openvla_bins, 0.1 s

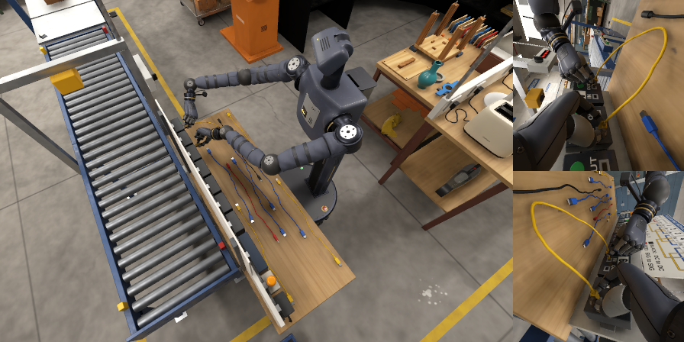R -397 -264 1462, -51 71 48, 55 71 -44, 3, tips 16 34 124, 16 60 126, 7 45 64, -10 43 57, -22 41 52. L -315 -154 1397, -60 61 51, 57 78 -27, 3, tips 12 -32 125, 17 -56 126, 7 -45 63, -10 -43 56, -22 -42 51. Base. Camera 1227, -2 -49 -87

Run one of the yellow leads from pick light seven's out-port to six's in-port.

126 129 128 128 128 128 0 128 130 127 128 126 127 128 128 128 128 128 128 128 128 128 126 130 127 128 128 128 0 128 128 128 128 128 128 128 128 128 128 128 128 128 128 128 128 128 128
